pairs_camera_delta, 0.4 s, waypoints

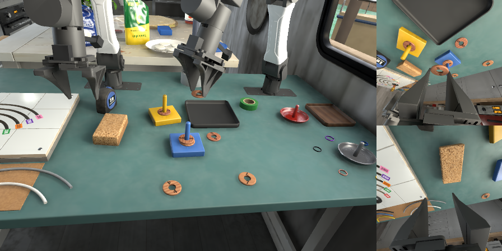R -244 -72 560, -5 94 35, 100 2 9, 58. L 29 -92 630, -36 91 23, 71 42 -56, 39. Camera 391, 7 -83 -55

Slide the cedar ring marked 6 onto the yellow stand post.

R: rotation rx=-0.1 ry=-0.1 rz=-0.1 grip=-1 | L: position x=-84 y=-20 z=+48 rotation rx=-0.5 ry=+11.5 rz=+6.7 grip=-5
